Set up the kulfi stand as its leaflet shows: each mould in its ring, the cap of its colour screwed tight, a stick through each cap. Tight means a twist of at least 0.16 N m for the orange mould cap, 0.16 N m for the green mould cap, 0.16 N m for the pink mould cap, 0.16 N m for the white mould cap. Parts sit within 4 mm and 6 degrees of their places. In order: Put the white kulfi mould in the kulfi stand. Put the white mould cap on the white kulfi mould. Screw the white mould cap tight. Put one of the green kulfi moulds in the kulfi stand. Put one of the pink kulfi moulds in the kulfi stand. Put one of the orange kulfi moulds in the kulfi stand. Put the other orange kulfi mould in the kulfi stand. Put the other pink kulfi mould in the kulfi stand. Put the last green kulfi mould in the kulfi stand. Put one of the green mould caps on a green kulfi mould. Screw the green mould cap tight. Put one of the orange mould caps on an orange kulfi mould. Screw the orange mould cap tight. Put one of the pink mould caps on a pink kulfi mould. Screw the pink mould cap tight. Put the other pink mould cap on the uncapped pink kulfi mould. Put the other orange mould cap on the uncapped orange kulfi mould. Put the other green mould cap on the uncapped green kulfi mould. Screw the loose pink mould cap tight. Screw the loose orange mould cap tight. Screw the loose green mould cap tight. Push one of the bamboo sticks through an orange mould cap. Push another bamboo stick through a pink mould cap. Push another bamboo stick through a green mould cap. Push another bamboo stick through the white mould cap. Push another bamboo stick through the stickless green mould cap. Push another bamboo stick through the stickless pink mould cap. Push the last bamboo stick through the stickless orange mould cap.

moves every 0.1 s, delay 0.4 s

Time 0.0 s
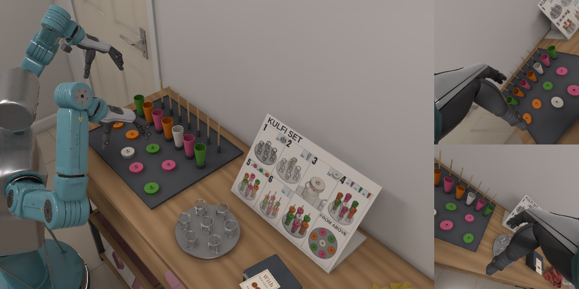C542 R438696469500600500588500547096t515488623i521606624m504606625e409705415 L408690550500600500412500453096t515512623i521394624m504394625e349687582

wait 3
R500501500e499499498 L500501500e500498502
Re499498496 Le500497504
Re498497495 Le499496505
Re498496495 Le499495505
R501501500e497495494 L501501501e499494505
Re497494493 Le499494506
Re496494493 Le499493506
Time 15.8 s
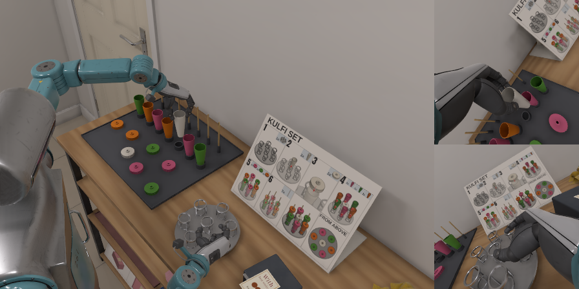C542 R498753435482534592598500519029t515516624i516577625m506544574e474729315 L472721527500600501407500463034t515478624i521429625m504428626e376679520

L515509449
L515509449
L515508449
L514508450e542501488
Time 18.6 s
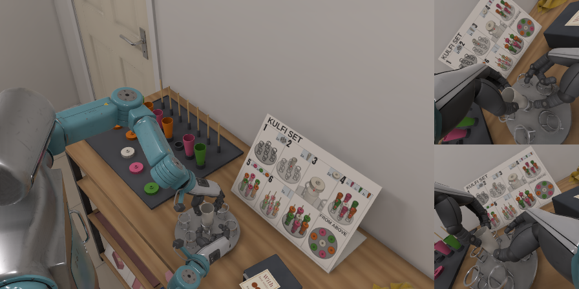C542 R498753435482534592598500519029t515516624i516577625m506544574e474729315 L496745447499600504408501461034t515478624i521430625m504428625e435689498

hold
Lt500493499i500504499m500503499
Lt499500500i500501500m500501500
Lt500501500i500499500m500499500
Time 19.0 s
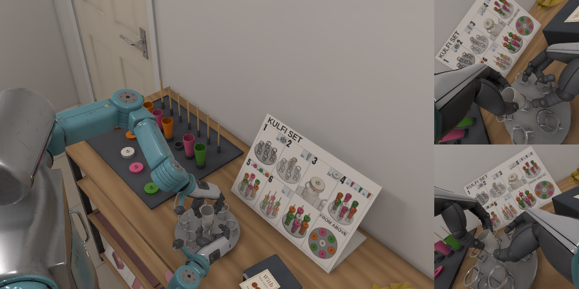C542 R498753435482534592598500519029t515516624i516577625m506544574e474729315 L496747447499600504408501461034t515478624i521430625m504428625e435690498

Lt500501500i500498500m500498500
Lt500501500i500497500m500497500
Lt500502500i500497500m500497500
Lt500505500i500495500m500495500
Li500495500
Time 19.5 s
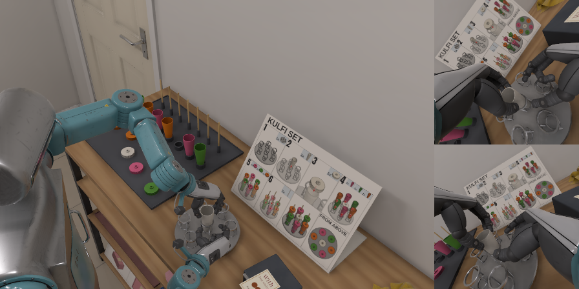C542 R498753435482534592598500519029t515516624i516577625m506544574e474729315 L496747447499600504408501461037t515480624i521429625m504428626e435690498

hold
hold
L500497500
L500492500e500492502
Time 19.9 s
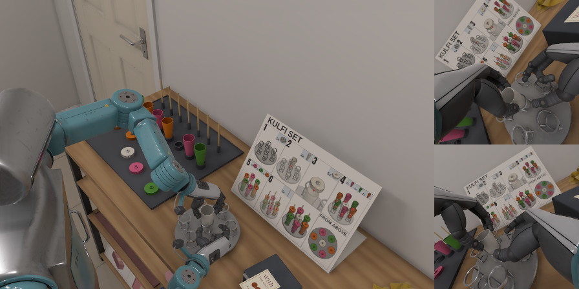C542 R498753435482534592598500519029t515516624i516577625m506544574e474729315 L496747447499600504408501461043t515482624i521425625m504424626e435690498

L500485501
L499477502
L496475507
L492478516
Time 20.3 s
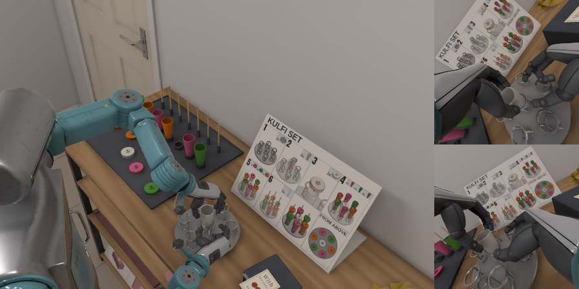C542 R498753435482534592598500519029t515516624i516577625m506544574e474729315 L496747447499600504408501461049t515485624i521422625m504421626e435690498

L486487526t500505500i500495500m500495500
L481498535499501500500i500494500m500494500
L477507541e457499529
L474511544e452500527
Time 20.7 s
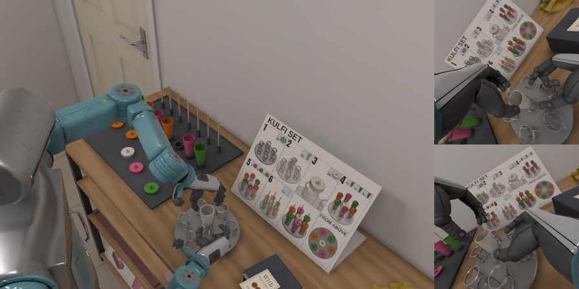C542 R498753435482534592598500519029t515516624i516577625m506544574e474729315 L495738448499600504408501461049t515485624i521422625m504421626e434685500

L472512544e449501524
L471512544e445501521
L470513543e445499516
L469513542499501500500
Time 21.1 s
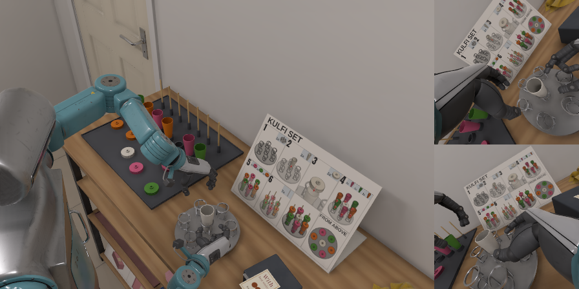C542 R498753435482534592598500519029t515516624i516577625m506544574e474729315 L487736462500600503408501461058t515490624i521416625m504416626e421684510

L468513542
L467512541
L466512540
L466512539
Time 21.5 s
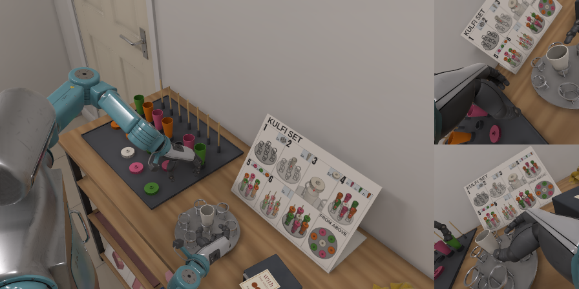C542 R498753435482534592598500519029t515516624i516577625m506544574e474729315 L475742481500600502408501461060t515490624i521416625m504415626e398684519

L465512539
L463513538499501500500
L462513537
L462512536e465491486
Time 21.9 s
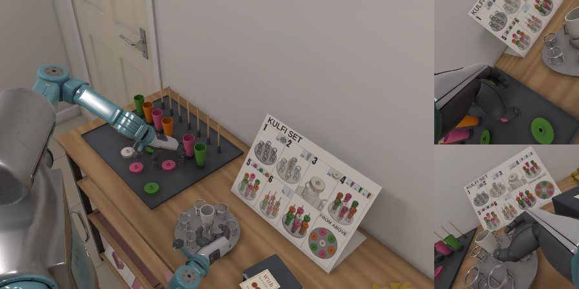C542 R498753435482534592598500519029t515516624i516577625m506544574e474729315 L461747498500600502407501462060t515490624i521416625m504415626e374683520

L461512535e468493485
L460512534
L462511531
L466510527499501500500
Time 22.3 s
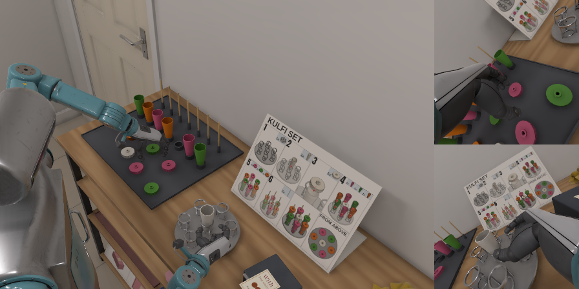C542 R498753435482534592598500519029t515516624i516577625m506544574e474729315 L445752514500600501407500463060t515490624i521416625m504415626e355679515

L473508521
L482505515
L490502508
L496501504
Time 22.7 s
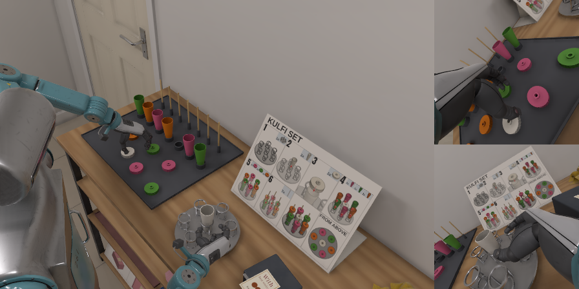C542 R498753435482534592598500519029t515516624i516577625m506544574e474729315 L429757528500600501407501463060t515490624i521416625m504415626e343675509

hold
hold
hold
L500504499
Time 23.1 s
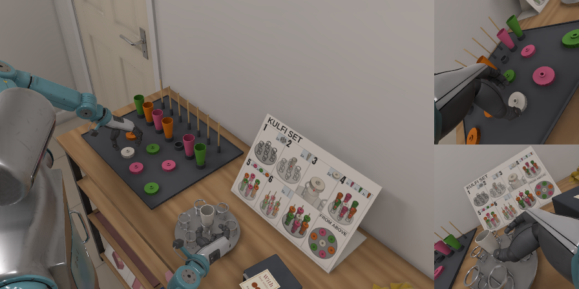C542 R498753435482534592598500519029t515516624i516577625m506544574e474729315 L420760535500600500407500464060t515490624i521416625m504415626e341670508

L500509499t500499500i500502500m500502500
L500513500
L499516500
L499514500
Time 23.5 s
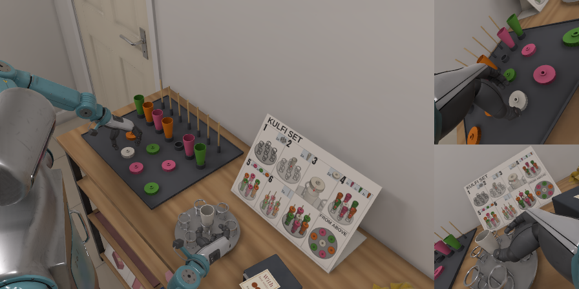C542 R498753435482534592598500519029t515516624i516577625m506544574e474729315 L420760535500600500407500464060t515490624i521416625m504415626e341670508

L500510500
hold
hold
L499500500
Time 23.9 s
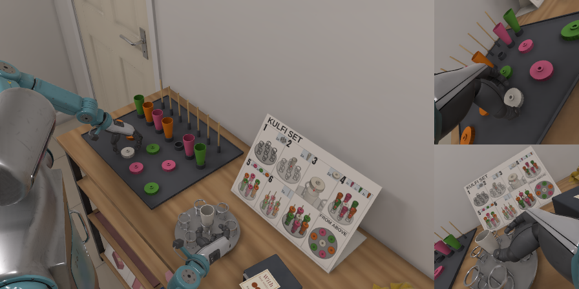C542 R498753435482534592598500519029t515516624i516577625m506544574e474729315 L420766535500600500407500464057t515489624i521417625m504417626e343672509

Lt500495500i500505500m500505500
hold
Li500505500m500505500
Lt500496500i500505500m500506500
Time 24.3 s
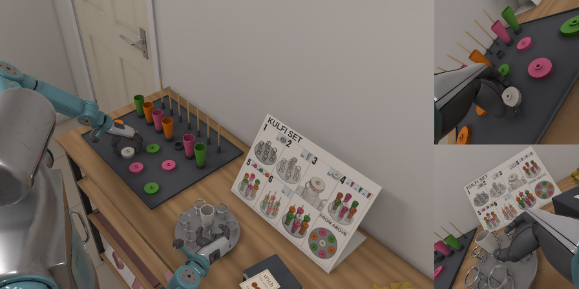C542 R498753435482534592598500519029t515516624i516577625m506544574e474729315 L420767535500600500407500464057t515489624i521418625m504417626e344674510

Lt500496500i500505500m500506500
Lt500496500i500505500m500506500
Lt500501500i500501500m500500499
Lt501495499i500502500m500502499
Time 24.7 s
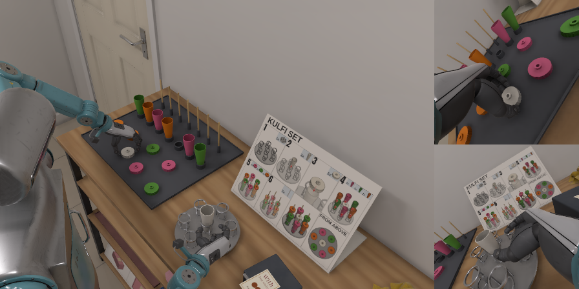C542 R498753435482534592598500519029t515516624i516577625m506544574e474729315 L420767535500600500407500464047t515485624i521423625m504422626e344674510

Lt501489498i500504499m500503498
Lt501485498i500507499m500505499
hold
Li499508499m500506499
Lm500507499
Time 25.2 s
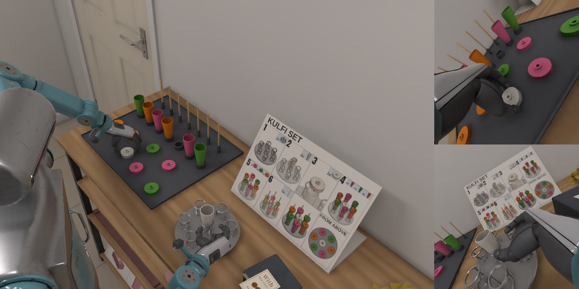C542 R498753435482534592598500519029t515516624i516577625m506544574e474729315 L420767535500600500407500464044t515485625i521426625m504425625e344674510

hold
Lt500487498
R500501502 L500498500
R499501506 L500493500
R498503511 L503486498500499500500
R496504516 L508480494501498500500
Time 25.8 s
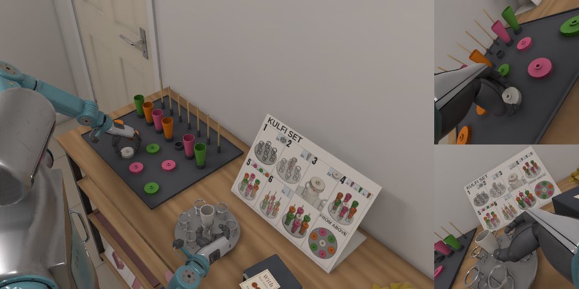C542 R498753435482534592598500519029t515516624i516577625m506544574e474729315 L420767535500600500407500464041t515482624i521427625m504426626e344674510

R496505518 L516478488500497500500
R496505517 L525479481500495500500
R498504514 L533484474500493500500
R499503510 L539488469500491500500
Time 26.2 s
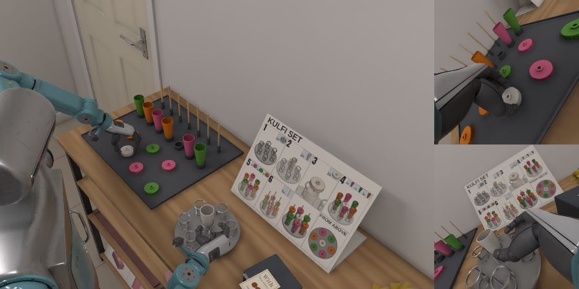C542 R498753438482534592598500519029t515516624i516577625m506544574e474730318 L420764535500600500407500464041t515482624i521427625m504426626e343672509

R499501505t500505500i500496500 L541490466500490500500
L542490464500490500500
R500500500i500496500 L541491463500490500500
Rt500504500i500496500 L539492462500490500500
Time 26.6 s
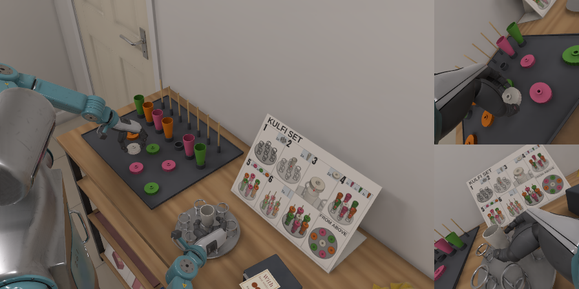C542 R496755445482534592598500519029t515516624i516577625m506544574e472732325 L430756527500600500410500457041t515482624i521427625m504426626e343675509

Rt500504500i500496500 L538491461500490500500
Rt500504500 L538491459500490500500e565507508
Rt500501500i500496500 L537492459500490500500e570505501
Rt500504499 L536491459500490500500e570501495
